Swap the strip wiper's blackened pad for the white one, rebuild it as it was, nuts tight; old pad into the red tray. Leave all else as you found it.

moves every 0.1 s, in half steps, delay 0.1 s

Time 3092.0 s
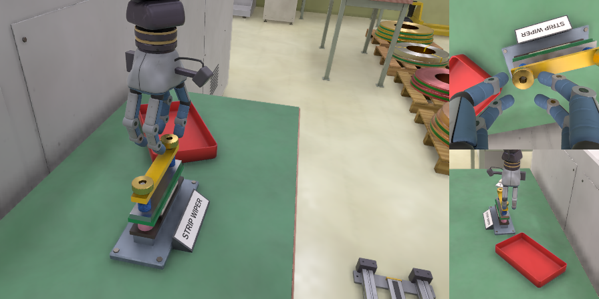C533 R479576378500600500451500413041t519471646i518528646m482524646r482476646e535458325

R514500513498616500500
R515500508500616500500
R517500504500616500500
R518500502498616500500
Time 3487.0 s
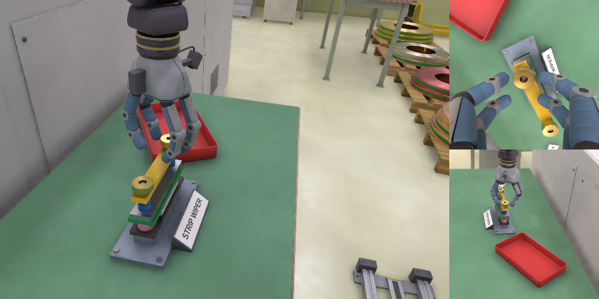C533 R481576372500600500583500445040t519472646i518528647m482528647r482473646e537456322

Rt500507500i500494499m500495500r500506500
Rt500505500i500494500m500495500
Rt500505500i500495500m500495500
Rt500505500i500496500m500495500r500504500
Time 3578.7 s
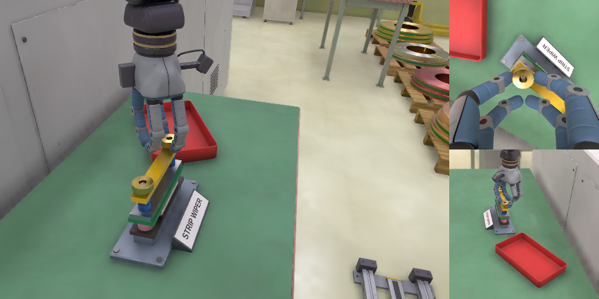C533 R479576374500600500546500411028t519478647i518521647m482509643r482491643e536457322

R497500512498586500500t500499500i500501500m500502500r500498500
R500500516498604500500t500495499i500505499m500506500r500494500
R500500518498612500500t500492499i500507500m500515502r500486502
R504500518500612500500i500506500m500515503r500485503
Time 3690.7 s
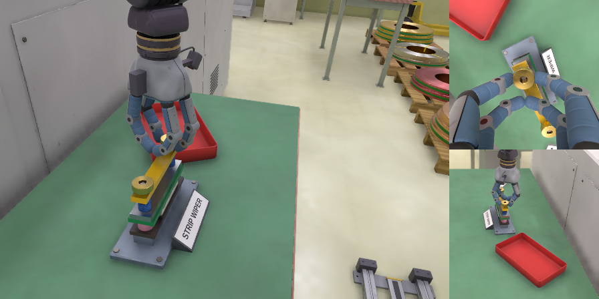C533 R481577372500600500586501448024t518480646i518520646m482507642r482494641e537456321

R508498497500450500500
R512500497500426500500t500511496i500483494m500499500r500501499
R514500498500402500500t500510497i500485496m500501501r500499501
R516500500502388500500t500509497i500487496m500502501r500498501
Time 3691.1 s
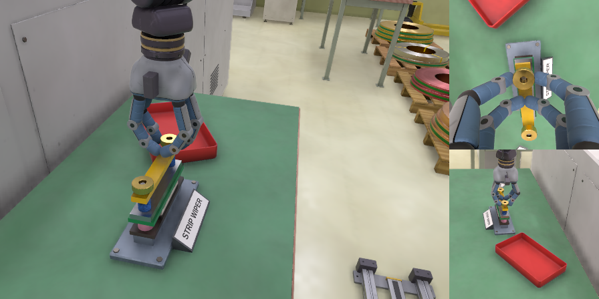C533 R483576371500600500599500484024t519480647i518520646m482507642r482493642e538456321

R517500504502382500500t499508497i500487496m500503501r500498501
R517498506502380500500t499506498i500489496m500504501r500497501
R513498511500380500500t499506498i500490497m500504501r500496501
R512500513500380500500i501489497m500502501r500497501
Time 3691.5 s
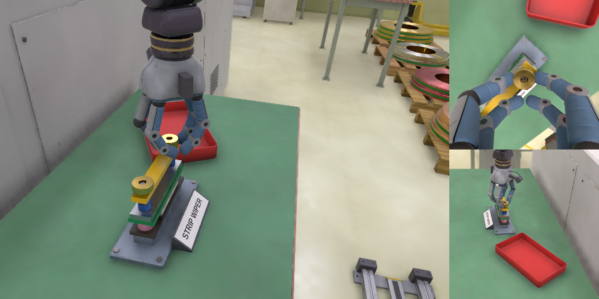C533 R487576372500600500572500569025t518480646i518521647m482511643r482490643e540455321

R508500517500382500500t500507498i501487496m500499500r500501500
R506500515502382500500t500510497i501483495m500496499r500504499
R502500518502382502500i501483494m500495498r500505498
R500500516500380500500i501484495m500497499r500503499
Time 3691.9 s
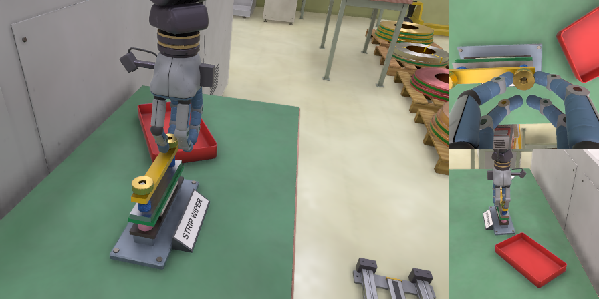C533 R487576376500600501498499600024t519481647i518520647m482509643r482492643e540455323

R498500516500380500500t499507497i501487495m500501500r500499500
R492500515500380500500t499506498i501490497m500504502r500496502
R491500513502380500500t499505498i501492497m500506502r500494502
R489500511502380500500i501492498
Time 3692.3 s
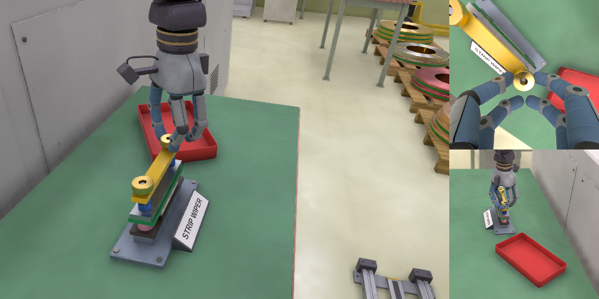C533 R486576379500600500425500566025t519480647i518521647m482511644r482490644e539457325

R483500508502382500500t499506498i502490497m500501500r500499500
R483500506500382500500t499508498i502486496m500496499r500503499
R482500500500382500500t499509497i502485495m500495498r500505498
R482500498502380502500t499511496i502484494m500494497r500506497
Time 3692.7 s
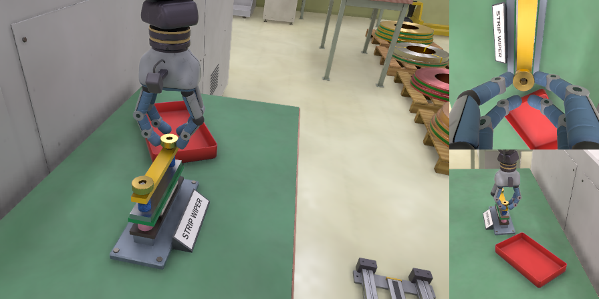C533 R483576380500600500401500490024t519479647i518520647m482510643r482490643e537458326

R483500496502380502500i502485494m500496498r500504498
R485500490502380500500t499510497i502486495m500499500r500501500
R485498490502382500500t499509497i502488496m500501501r500499501
R488500485500382500500i502487496m500502501
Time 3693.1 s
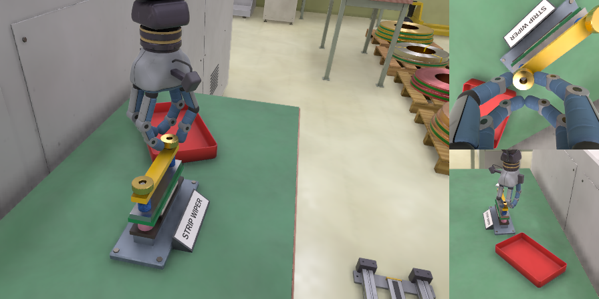C533 R480576378500600500440500420024t519479647i518519646m482508642r482493643e535458325

R492498485500382502500t499509497i502489497r500499501
R496500482500380500500t499508497i502489497m500502501r500498501
R502500482502380500500i503490497m500502501
R500500484502394500500i503490497m500502501r500498501
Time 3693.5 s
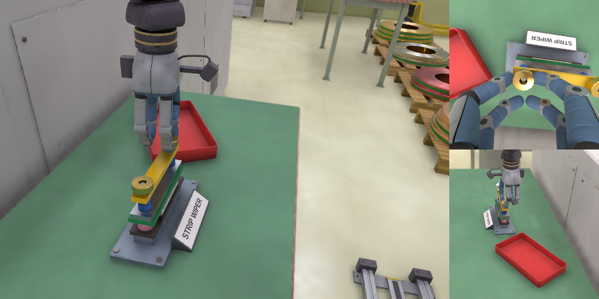C533 R479576376500600500508500400024t519479647i518520647m482510643r482491643e535458324

R505500487500416500500t500507498i503490497
R501500492500444500500t499509497i503488496m500499500r500500499
Rt500510497i503487496r500501499
R502500498500492500500i503488496
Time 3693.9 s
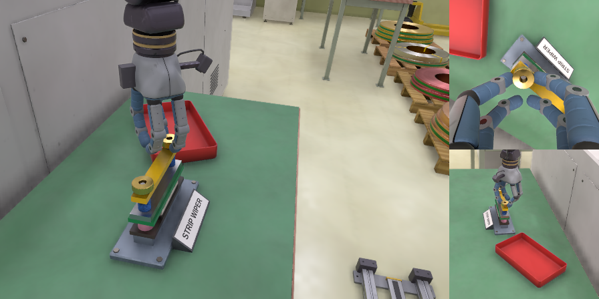C533 R479576373500600500558500418024t518479647i518520647m482510644r482491643e536457322

Rt500509497i503488496
Ri503488496
R500500500t499508497i503489496m500501500r500499500
R500500500500504500500t500504499i502495498
R500500502500508500500t501500500i500500501m500500501r500501500
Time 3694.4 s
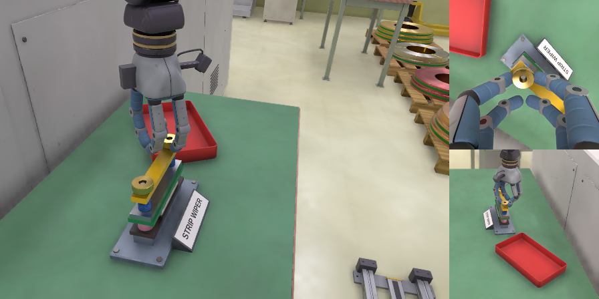C533 R480576373500600500557500418025t519479647i518520647m482510644r482490643e536457322

R498500504500520500500t500499500i500501500m500501500r500499500
R496500504500536500500
R497500508500560500500t500499499i500501499r500498500
R497500512498588500500t500499500m500502500r500498500
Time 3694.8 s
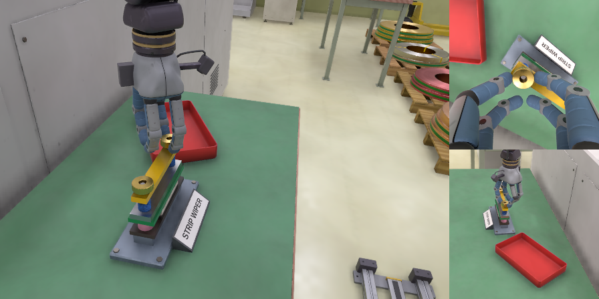C533 R479576374500600500535500406028t519477647i518521647m482511644r482490643e536457323

R500500516498610500500t500496500i500505500m500506501r500494501
R500500518500618500500t500493500i500507500m500514502r500487502
R504500518500618500500i500506500m500514502r500486503
R508502517500618500500t500497500m500511502r500488503
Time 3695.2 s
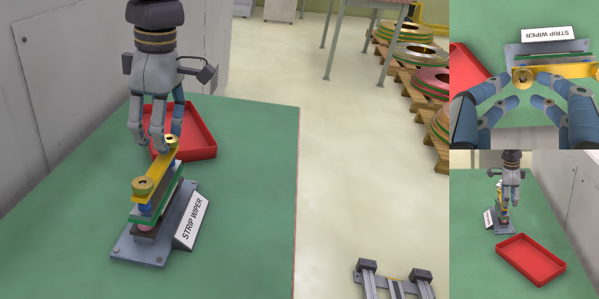C533 R479576378500600500459500409040t519471647i518527647m482521645r482480645e535458325

R512500515498618500500t500501500m500506501
R513500511498618500500m500503501
R517500508498618500500r500498500
R519500504500618498500
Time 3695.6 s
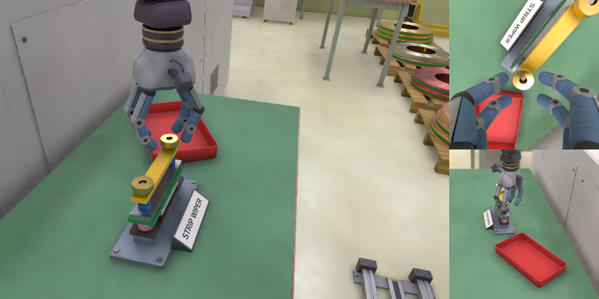C533 R482576380500600500405500469040t519472647i518528647m482527647r482473647e537458326

R518500502500620498500m500501500
R518500498500620500500
R515500494498618500500
R515500490498618500500
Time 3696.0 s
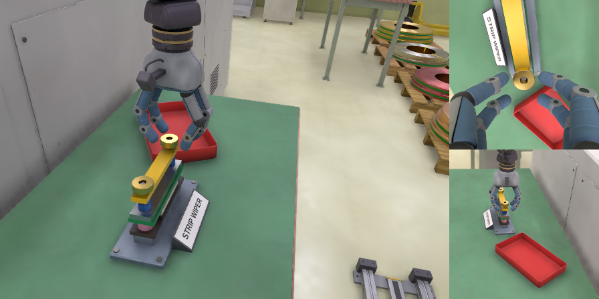C533 R486576380500600500413500550040t519472647i518528647m482528647r482472647e538457325

R513500486500618500500
R510500485500618500500
R505500487498594500500
R501500494498550500500
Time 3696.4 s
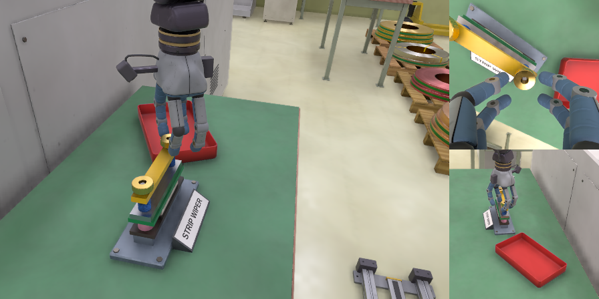C533 R488576377500600500473500596040t519472647i518528647m482528647r482472647e540456323

R502500498
hold
hold
Rt500504500i500496500m500496500r500503500
Rt500505500i500493500m500495500r500505500
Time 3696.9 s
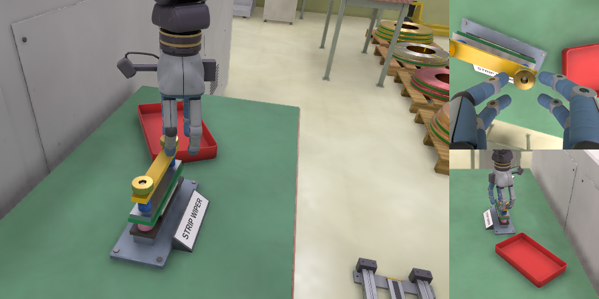C533 R488576377500600500479500598039t519473647i518528647m482528647r482472647e540455323

Rt500505500i500495500m500495500
Rt500505500i500495500m500495500r500505500
Rt500505500i500495500m500495500r500505500
Rt500504500m500495500r500505500
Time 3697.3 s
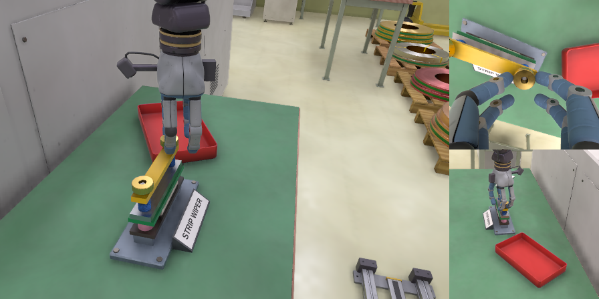C533 R488576377500600500479500598027t519479647i518522647m482521647r482478647e540455323

Rt500503499i500495499m500496499r500504499
Rt500507497i500489496m500491497r500509497
Rt500511495i500483493m500486494r500514494
Rr500512495
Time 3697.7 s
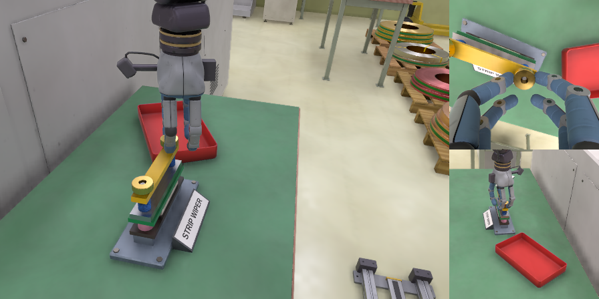C533 R488576377500600500479500598024t519480646i518521647m482513644r482487644e540455323

R500500500500496500500t500512496i500481494m500491497r500509497
R498498502500486500500i500482494
R498498504502468500500
R497500506502450500500m500498499r500502499
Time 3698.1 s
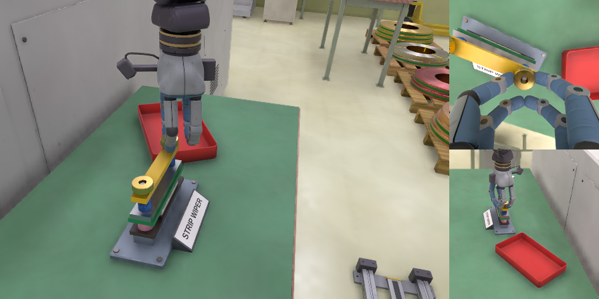C533 R488576377500600500469500595024t519481646i518521647m482506642r482493642e540456323

R495500509500428500500t499511497i500484495m500499500r500501500
R491500511500408500500t499509497i500485495m500501500r500499500
R491500513500396500500t499508498i500487496m500502501r500498501
R487500510502392500500t499506498i500489497m500504502r500496502
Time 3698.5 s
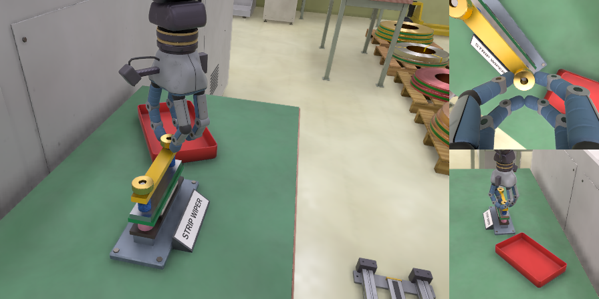C533 R486576379500600500421500562024t519481647i518521647m482508642r482492642e539457325

R487500510502392500500t499505498i500491497m500505502r500495502
R485500506502392500500i500493498m500505502r500495502
R484500502500392500500t499504498i500494498m500505501r500495501
R484498498500392502500t499506498i501492497m500501500r500499500
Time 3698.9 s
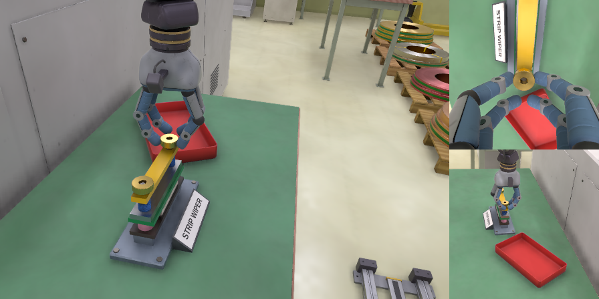C533 R483576380500600500400500491025t519479647i518521647m482513645r482487645e537458326

R483500496500392502500t499510497i501488496m500496498r500504498
R485500492502392500500t500512496i501483494m500491496r500509496
R485500492502392500500t500513495m500491496r500509496
R488500487500392500500t500512496i501486496m500496499r500504499
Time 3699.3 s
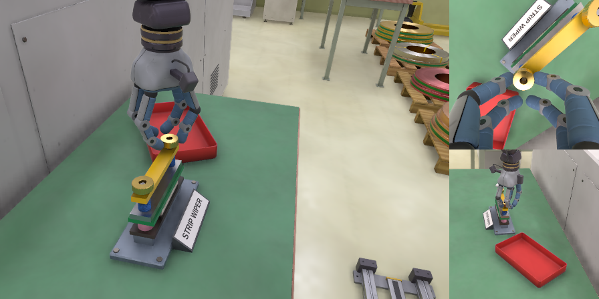C533 R480576379500600500433500426024t519480647i518520646m482507642r482493642e536458325

R492500485500392500500t499512496i501485495m500498500r500502500
R492498485502392502500i501486495
R496500484502392502500t499511497i501486496m500499500r500501500
R500500484500392500500t499510496i501488496m500501500r500499500
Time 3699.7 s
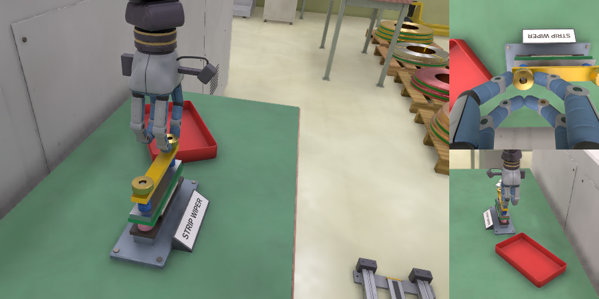C533 R480576376500600500502500400023t520480647i518519646m482507642r482493642e536458324

R498500484500402500500t499509497i501490497m500503501r500497501
R503500488500420500500t499507498i501492498m500504502r500496502
R503500492500446502500i501492498m500504502r500496502
R502500496500474500500t499508497i501491497m500502500r500498500
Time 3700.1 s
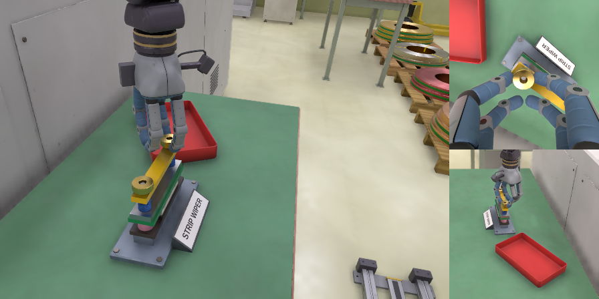C533 R479576373500600500555500416025t519479647i518520647m482510644r482489644e536457322

R502500498500492500500i501491498m500501500r500499500
R500500500t499507498i501492498m500501500r500499500
Rt499509497i501490497m500499500r500501500
R500500500500504500500t500505499i501495499m500499500r500501500
